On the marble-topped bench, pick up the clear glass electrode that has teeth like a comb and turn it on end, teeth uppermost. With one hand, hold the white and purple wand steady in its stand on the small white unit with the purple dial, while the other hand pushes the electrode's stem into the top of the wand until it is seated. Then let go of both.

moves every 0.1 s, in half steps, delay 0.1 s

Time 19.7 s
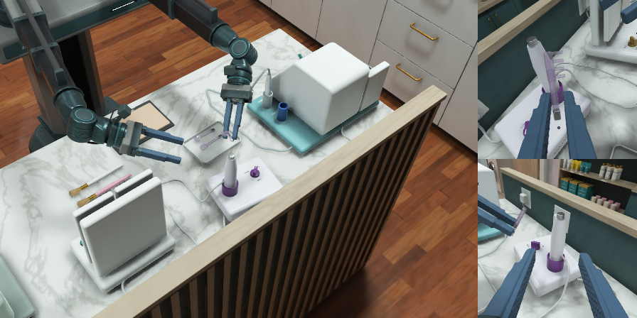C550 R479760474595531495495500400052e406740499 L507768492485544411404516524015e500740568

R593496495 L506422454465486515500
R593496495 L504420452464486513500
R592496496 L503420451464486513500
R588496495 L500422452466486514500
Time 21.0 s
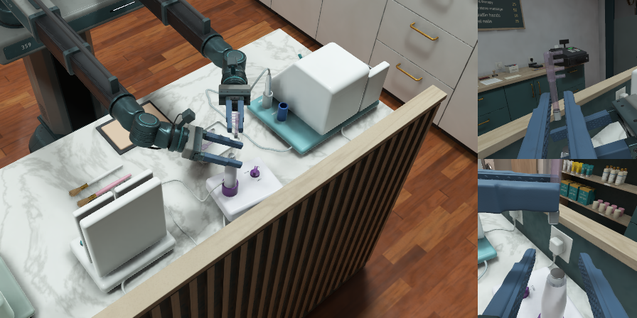C550 R515760472595530495495500400052e439741494 L509739472499497400400502501015e494741556

R498494499
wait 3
R498500503 L499498502
R498512503e501516498 L499512502e501516498
R499530502e501534498 L499530502e501534498
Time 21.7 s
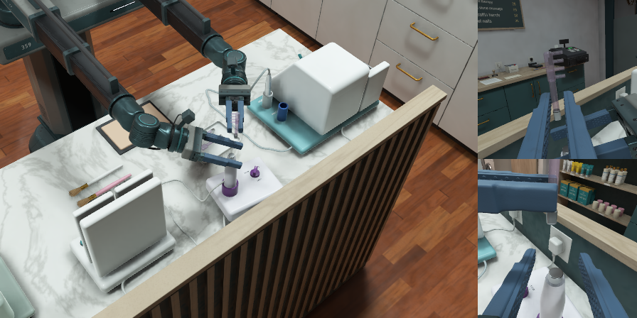C550 R515760471595531495495500400052e439741494 L509739472499497400400502501015e494741556

R500544500e502544497 L499544502e501544498
R500544500e501546498 L499544502e501546498
R499534502e500542500 L499534502e501542498
R498518503e500526500 L499518502e501526498
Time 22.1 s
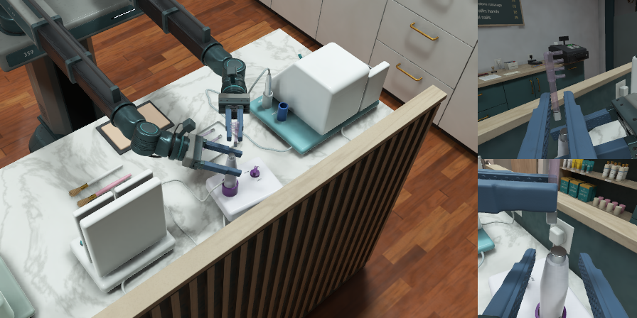C550 R515769471595531495495500400052e439749494 L509748472499497400400502501015e494749556

hold
hold
hold
hold
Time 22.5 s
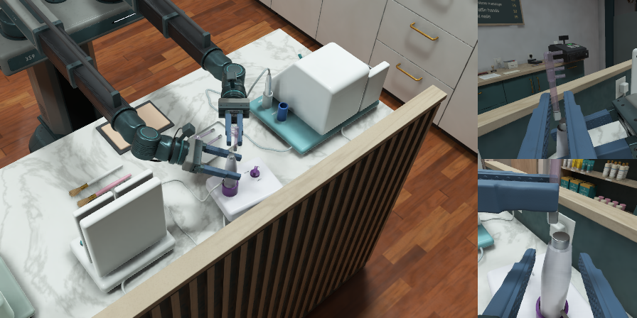C550 R515772472595530495495500400052e439753494 L509751472499497400400502501015e494753556

R500496503500500500477 L494498498
L489498494
L489500491
L491500493503500500500
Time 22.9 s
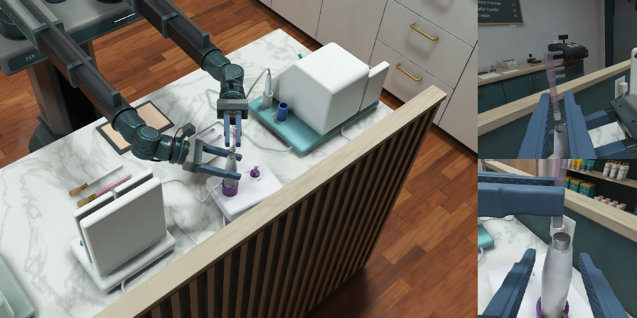C550 R515772472595530495495500400052e439753494 L507751470499497400400502501015e493753555

L494500495
hold
hold
hold
R499496502500500500496
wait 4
L499494504
hold
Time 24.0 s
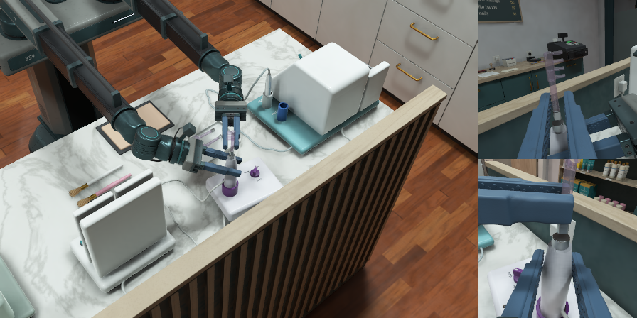C550 R515772472595530495495500400032e439753494 L507752469499499400400502501015e493753554

L498494503
hold
hold
L500496500500500500500
L500498500
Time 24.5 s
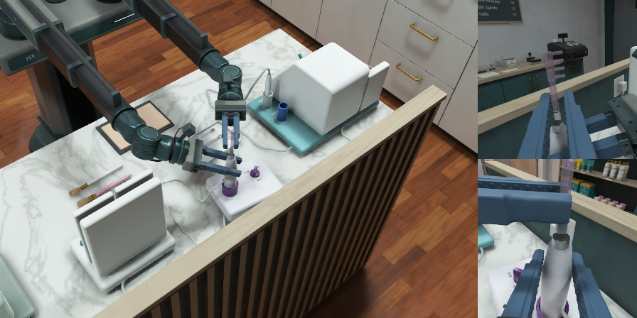C550 R515772472595530495495500400032e439753494 L506752470499498400400502501015e492753554

L500500500
L499502502503500500500
L499504502
L497504500503500500500
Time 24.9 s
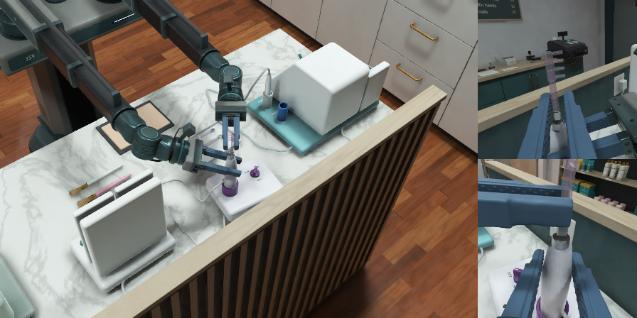C550 R515772472595530495495500400032e439753494 L507753469499500400400502501015e493753554

L498504499503500500500
L498506499504500501500
L499506502
hold
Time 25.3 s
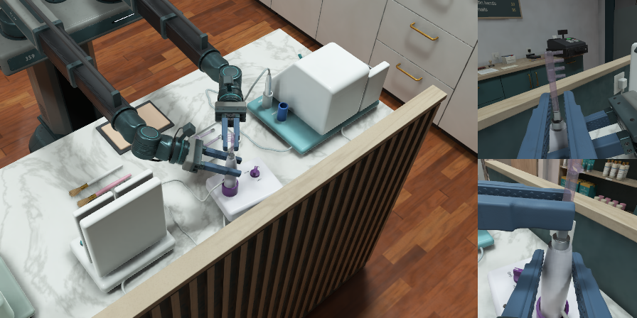C550 R515772472595531495495500400032e439753494 L506753469499501400400502501015e492753553

hold
L499502502501500498500
L500498503
L499496502500500500500
L500494503
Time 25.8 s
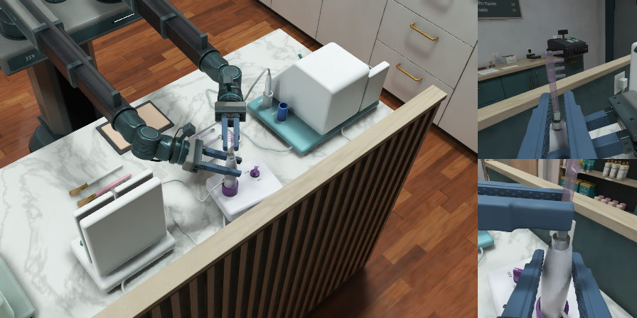C550 R515772472595531495495500400032e439753494 L506753469499500400400502501015e492753553

hold
hold
L499494502498500499500
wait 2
R499496502500500500526 L499494502499500502519
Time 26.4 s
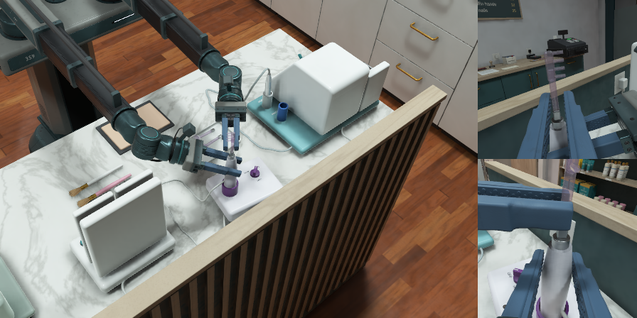C550 R515772472595530495495500400032e439753494 L507753469499500400400503501015e492753554

hold
hold
hold
hold
hold
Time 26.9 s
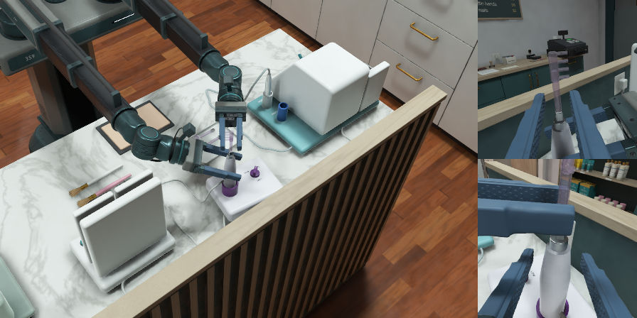C550 R515772472595530495495500400058e439753494 L507753469499500400400502501034e492753554

R496496502 L499496504
R483496505 L496496518
R467496507 L494496533
R449494510 L489494553
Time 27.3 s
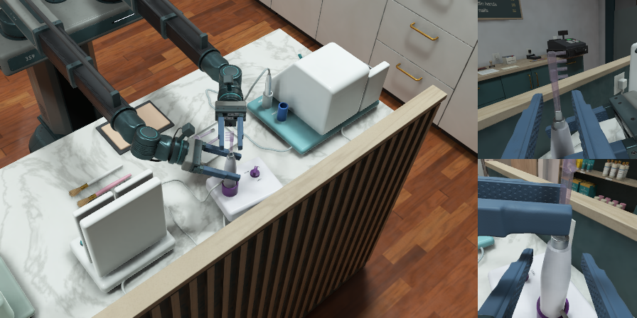C550 R514772472595531495495500400058e438753494 L506753470499500400400502501034e492753555

R435496515 L482496565
R430496521 L474496569
R431496529 L469496568
R437496537 L468496564
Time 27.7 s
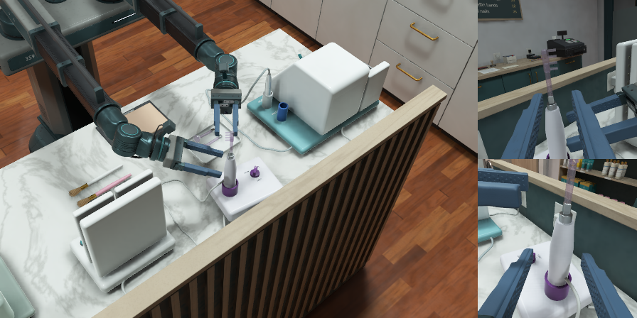C550 R501772475595531495495500400058e426753498 L503753483499500400400502501034e488753567

R442496541 L466496560
R456496539 L469496549
R471496530 L476496534
R486498517 L486498517
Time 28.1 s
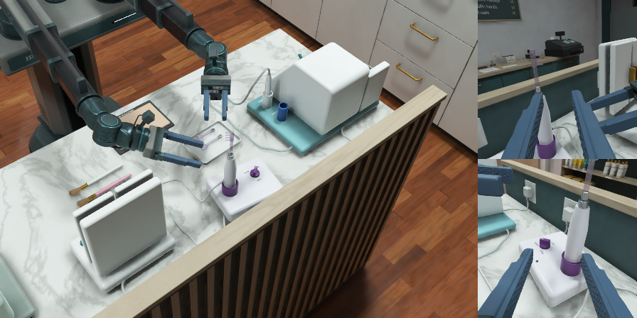C550 R489772483595530495495500400058e415753506 L496753496499500400400502501034e481753579

R495498506 L495498506
hold
hold
hold
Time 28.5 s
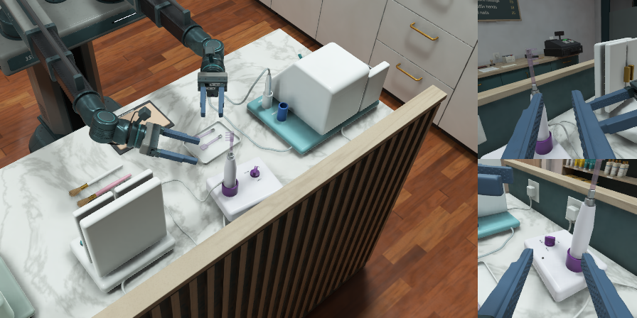C550 R487772484595531495495500400058e413753508 L495753498499500400400502501034e479753581

hold
hold
hold
hold
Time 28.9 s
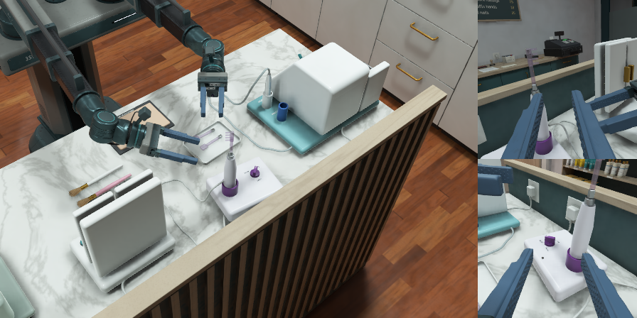C550 R487772484595531495495500400058e413753508 L495753498499500400400502501034e479753581

hold
hold
hold
hold
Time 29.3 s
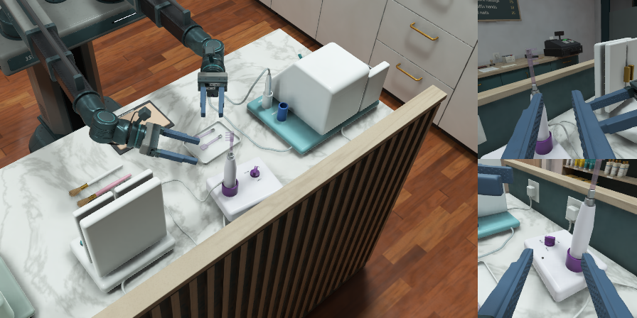C550 R487772484595531495495500400058e413753508 L495753498499500400400502501034e479753581

done
